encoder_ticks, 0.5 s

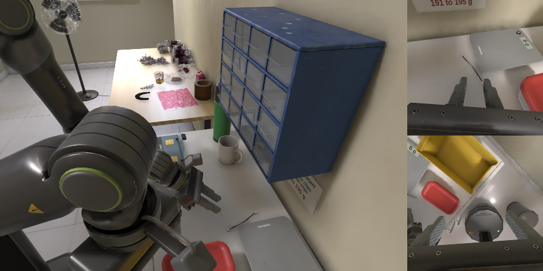R joints 62 -21 57 -4 -116 29, 598 69 1118, 0 0 -100, 0 -100 0, 110. L joints 0 13 93 -14 -50 -143, 535 390 889, 68 34 -65, 45 -89 0, 30. Torso joints 871. Camera 739 -18 1454, -42 70 -58, 85 52 1
2758,1811,2694,2006,729,2380,110,2047,2199,3108,1888,1478,421,30,871

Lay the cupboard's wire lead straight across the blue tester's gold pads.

2758,1810,2694,2006,729,2380,110,2069,2175,3072,1935,1440,365,30,871
